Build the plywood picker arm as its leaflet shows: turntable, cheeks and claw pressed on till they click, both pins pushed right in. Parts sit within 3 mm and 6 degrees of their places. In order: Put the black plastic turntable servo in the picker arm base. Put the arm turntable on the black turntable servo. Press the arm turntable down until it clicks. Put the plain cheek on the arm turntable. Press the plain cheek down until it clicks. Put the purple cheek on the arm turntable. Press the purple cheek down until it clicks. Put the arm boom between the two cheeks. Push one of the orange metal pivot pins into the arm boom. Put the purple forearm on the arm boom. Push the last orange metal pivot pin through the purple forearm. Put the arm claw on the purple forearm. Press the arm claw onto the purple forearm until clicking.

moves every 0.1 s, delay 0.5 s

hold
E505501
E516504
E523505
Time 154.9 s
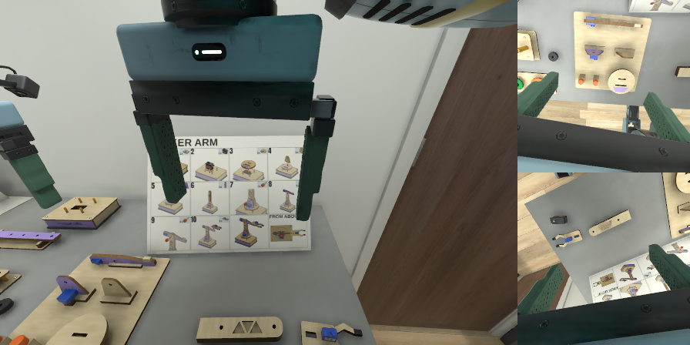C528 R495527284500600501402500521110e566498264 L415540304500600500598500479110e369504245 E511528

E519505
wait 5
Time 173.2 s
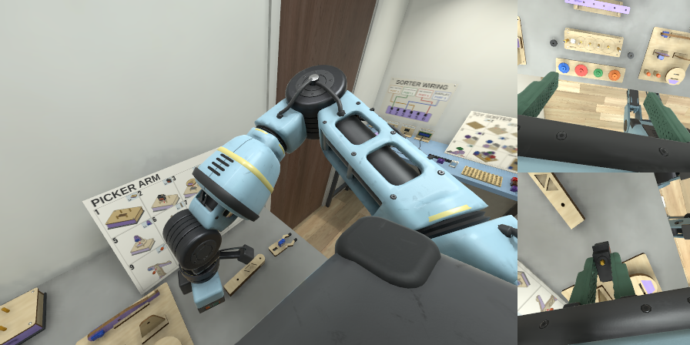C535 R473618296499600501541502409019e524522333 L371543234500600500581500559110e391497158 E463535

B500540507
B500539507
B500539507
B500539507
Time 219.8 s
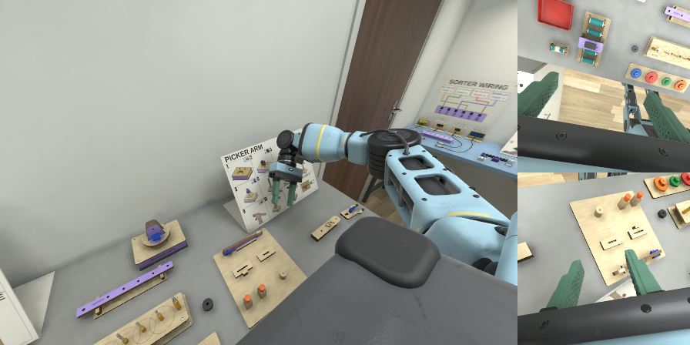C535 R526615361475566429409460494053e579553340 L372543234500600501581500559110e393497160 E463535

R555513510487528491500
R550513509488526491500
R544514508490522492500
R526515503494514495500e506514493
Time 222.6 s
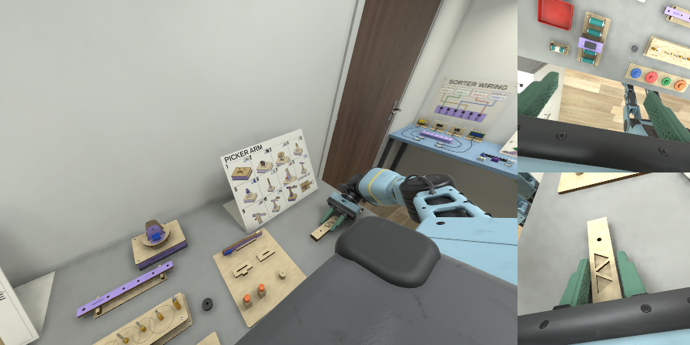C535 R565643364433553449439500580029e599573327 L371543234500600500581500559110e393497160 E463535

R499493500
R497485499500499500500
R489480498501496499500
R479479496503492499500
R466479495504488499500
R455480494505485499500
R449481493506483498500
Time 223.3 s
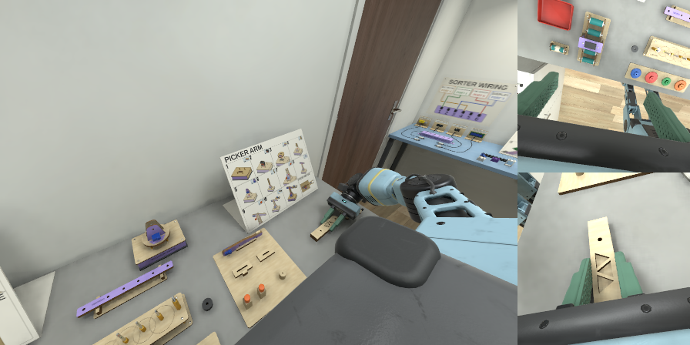C535 R564640364433553448439500579029e601570326 L371543234500600500581500559110e393497160 E463535

R447483492507482498500
R446484492508482498500
R447485492509483498500
R446484492511483499500
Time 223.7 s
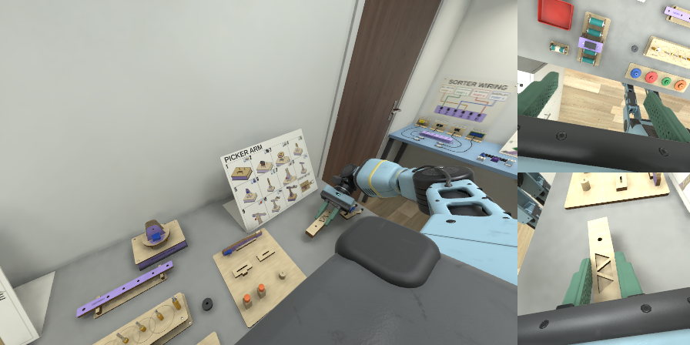C535 R553632362442557442428498570029e601565328 L371543234500600500581500559110e393497160 E463535

R446484492512484499500
R446484491512485499500
R446485490513485499500
R446484490514485500500
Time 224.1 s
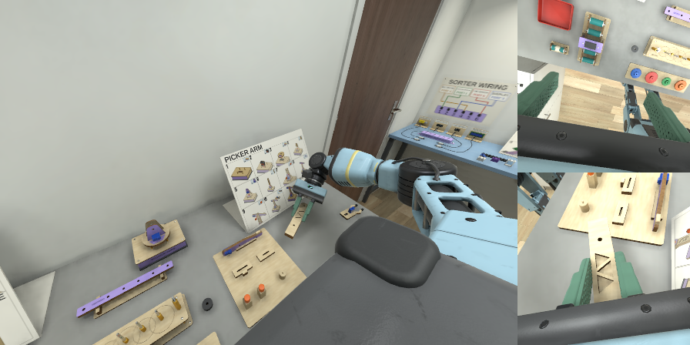C535 R526624358463567436411493544029e591565334 L371543234500600500581500559110e393497160 E463535

R446484491515485500500
R447484492516486500500e455486507
R446483491517486501500e454483505
R446482492518486502500e453483502
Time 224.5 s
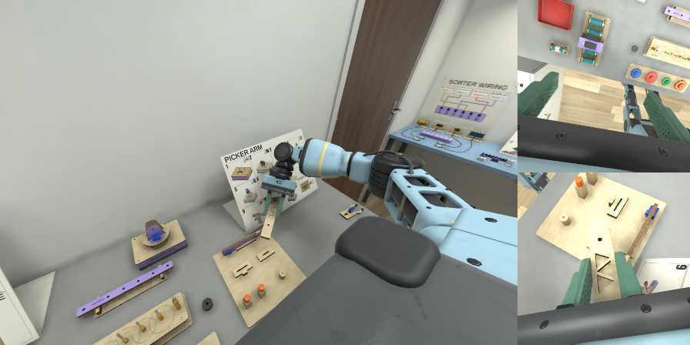C535 R502617355480580443403489520029e575564340 L371543234500600500581500559110e393497160 E463535

R446483492519486502500
R445480493521486503500
R445480493522485504500
R445480493523485504500
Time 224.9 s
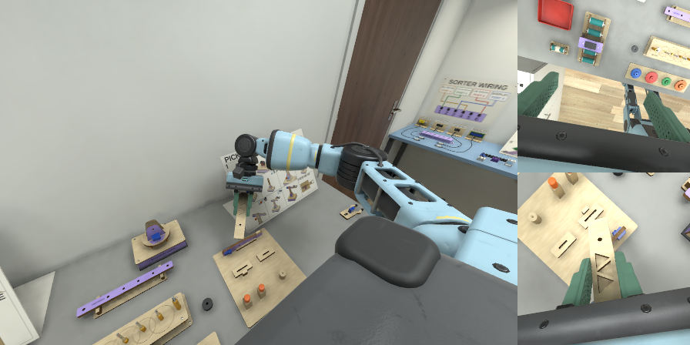C535 R478609351491592461401487494029e555558343 L371543234500600500581500559110e393497160 E463535

R444479493524485505500e456478485
R446482494524485505500e460480483
R453487495521487505500e466487483
R469498497514492504500
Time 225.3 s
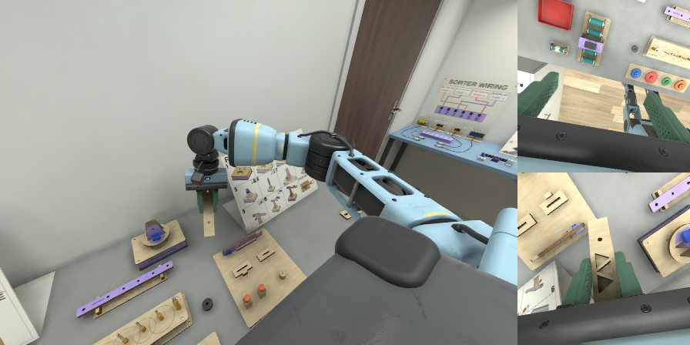C535 R453601347493599489406490469029e534551341 L372543234500600500581500559110e393497160 E463535

R487507499506496502500
R497509500
R500503501
hold
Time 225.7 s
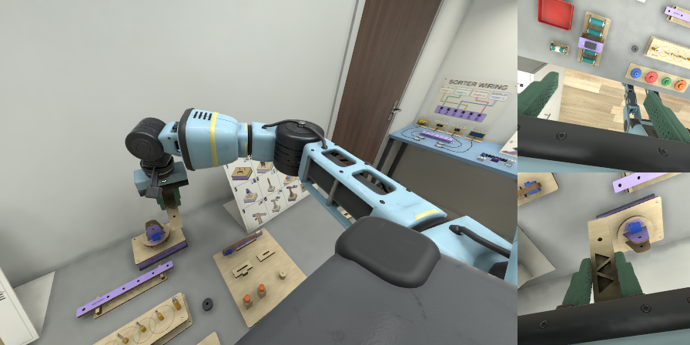C535 R432593345487597519414498448029e515543334 L372543234500600500581500559110e393497160 E463535

hold
hold
hold
R501500501
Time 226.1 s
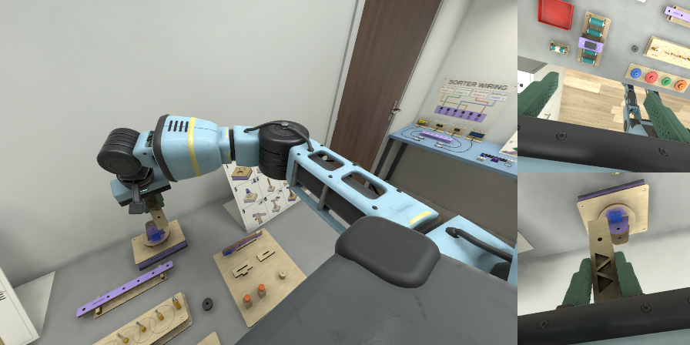C535 R426595344483595527418501443029e513544332 L371543234500600500581500559110e393497160 E463535

R501500501
hold
hold
R494500502
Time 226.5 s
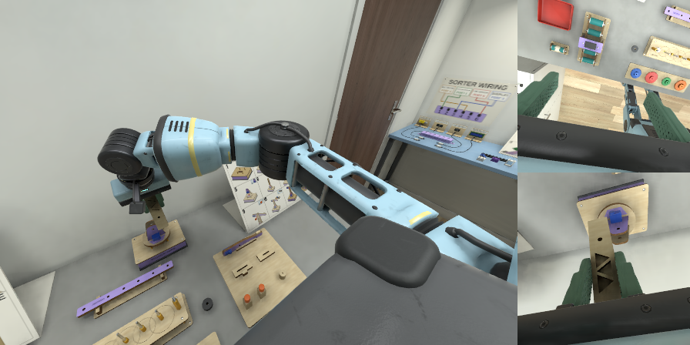C535 R426595344483595526417501444029e513544333 L371543234500600500581500559110e393497160 E463535

R488499504
R479498507500499501500
R473498509501499502500
R477500507
R485502504
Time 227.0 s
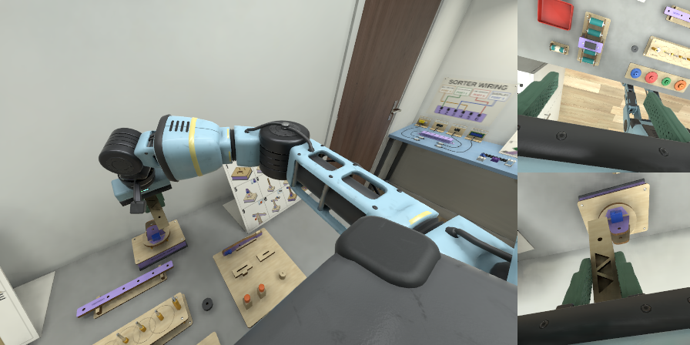C535 R426595345483595526417501444029e512544332 L371543234500600500581500559110e393497160 E463535

R493502502
R499501501
hold
hold
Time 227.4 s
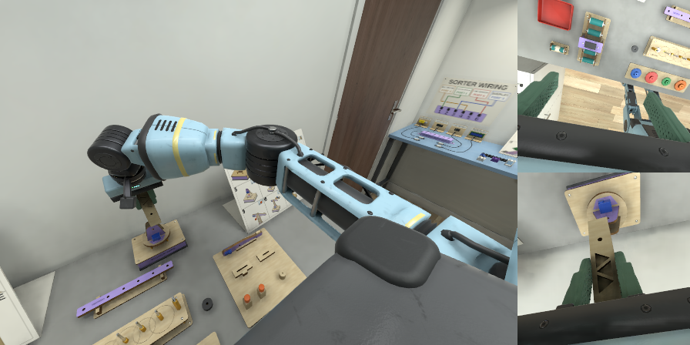C535 R417595348482595526418500443029e503545326 L371543234500600500581500559110e393497160 E463535

hold
R500502500
R500505500
R499506500
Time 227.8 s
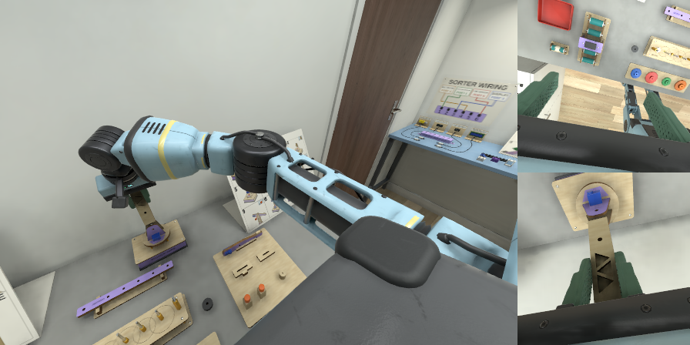C535 R414595349481594527418500443029e501546325 L371543234500600500581500559110e393497160 E463535

R499504501
R498503502
R497502503
R498501502502500502500
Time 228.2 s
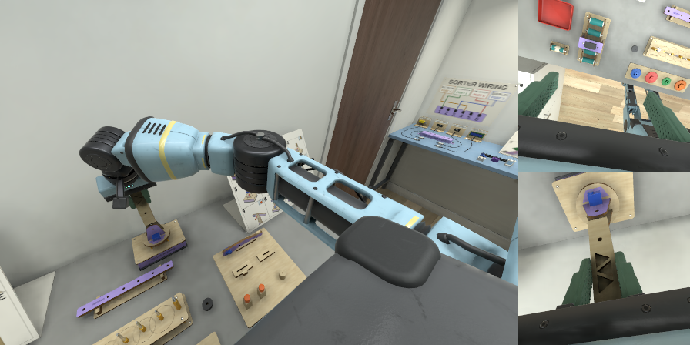C535 R414597349481595527418500443029e501546325 L371543234500600500581500559110e393497160 E463535

R501501499504500503500
R503502498505500503500
R503503498504500503500e510497508
R502502497504500503500
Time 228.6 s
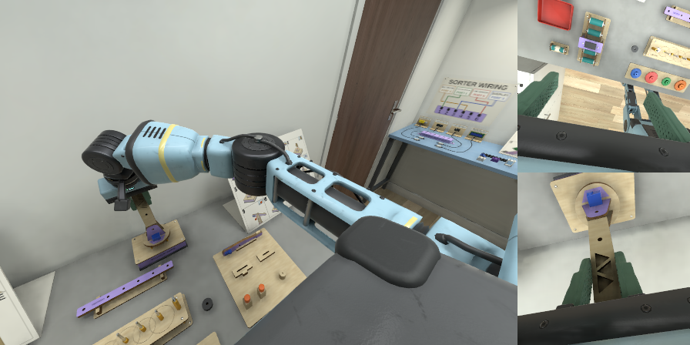C535 R413598350481594527418500443029e500547324 L371543234500600500581500559110e393497160 E463535

R502502497504500503500
R502501497504500504500
R502502497504500503500
R502503498504500502500
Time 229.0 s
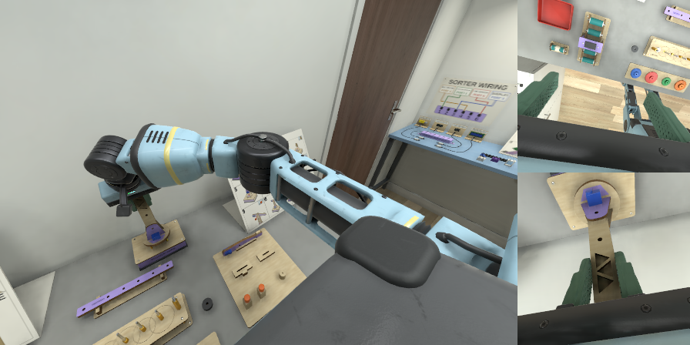C535 R414599349477592533418500443029e504547327 L372543234500600500581500559110e393497160 E463535

R502504498504500502500
R502505498503500502500
R501504498503500502500
R501504498502500502500
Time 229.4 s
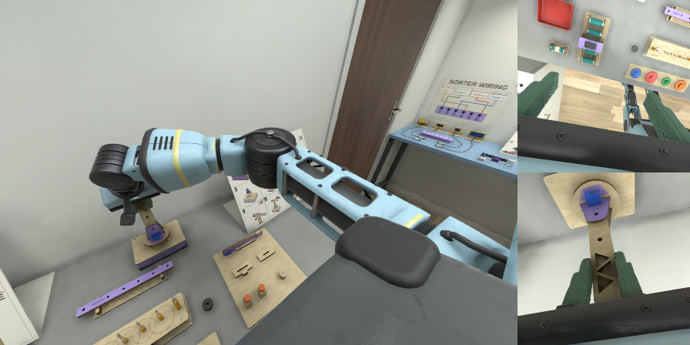C535 R415599347473588538418499443029e507547329 L372543234500600500581500559110e393497160 E463535

R501505499
R500506500
R499506500
R500505500
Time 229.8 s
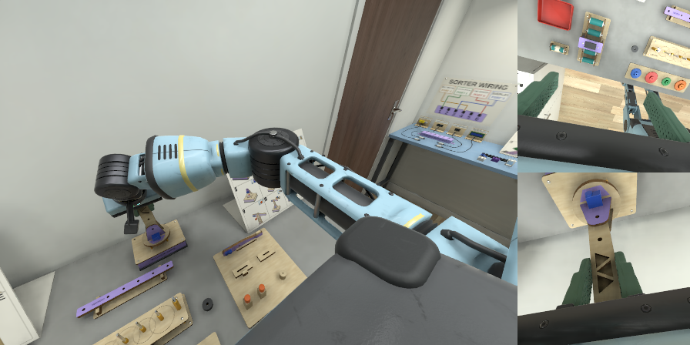C535 R416601346470585543418500443029e509547330 L372543234500600500581500559110e393497160 E463535

R500505500
R500506500
R500506500
R500505500
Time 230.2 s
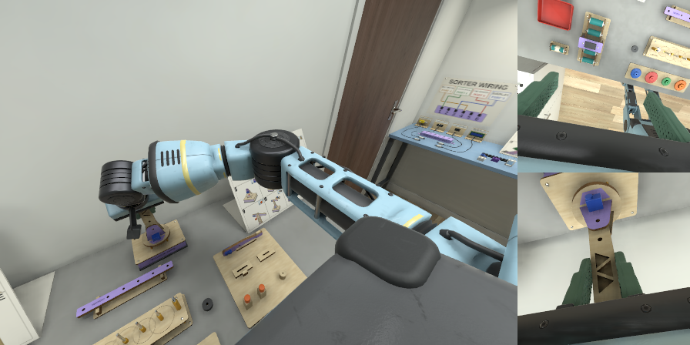C535 R416604346469585543418500443029e509549330 L372543234500600500581500559110e393497160 E463535

R500505500
R500505500
R500506500
R500506500
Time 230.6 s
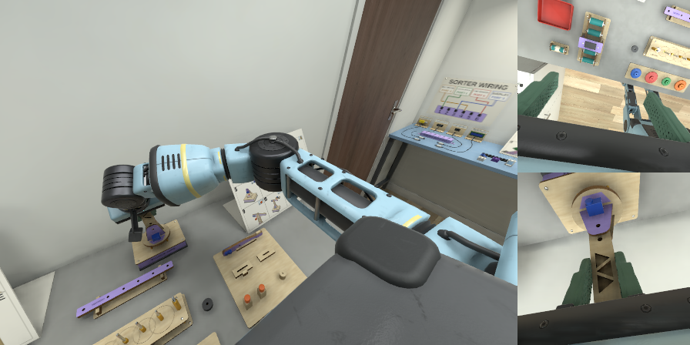C535 R416606346469585543418499443029e509550330 L372543234500600500581500559110e393497160 E463535

R500506500
R499505500
R499505499e499499499
R500504500
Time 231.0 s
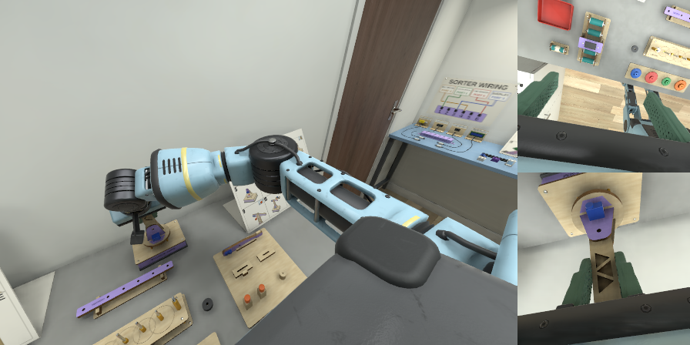C535 R416608346469585543418500443029e509552330 L372543234500600500581500559110e393497160 E463535

R500504500
hold
R500500501
hold
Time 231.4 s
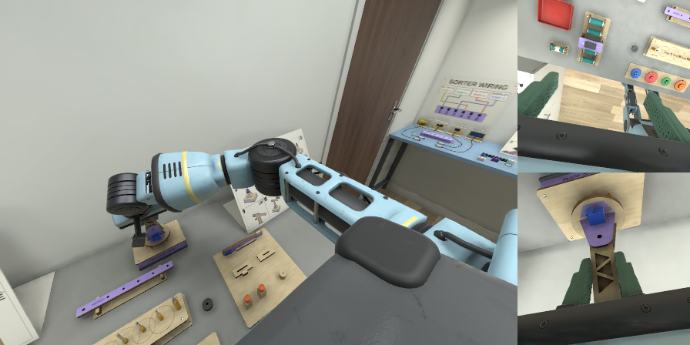C535 R416611346469585543418500443029e509552330 L372543234500600500581500559110e393497160 E463535

hold
hold
hold
hold
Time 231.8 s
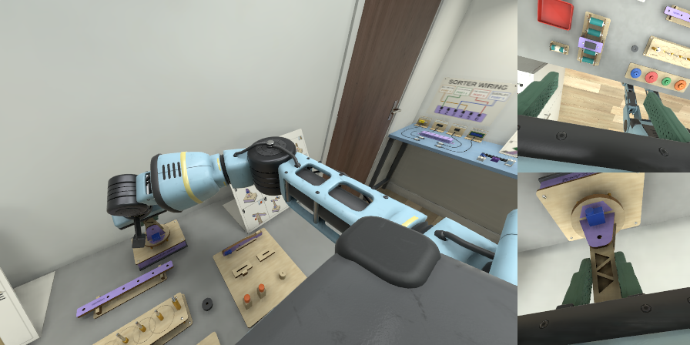C535 R416611346469585543418500443029e509552330 L372543234500600500581500559110e393497160 E463535

R500501500500500500515
hold
hold
hold
R501497499
